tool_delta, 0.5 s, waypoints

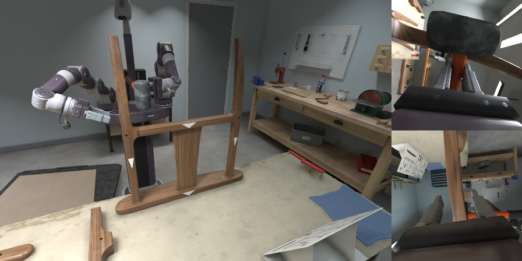R -368 329 794, 84 43 32, -39 9 92, 62. L -254 245 909, -65 0 -76, 1 -100 -1, 27. Base. Camera 1588, 1 43 90, 100 -3 0

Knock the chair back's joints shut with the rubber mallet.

R501498550 L499502501500500500474 B500500500
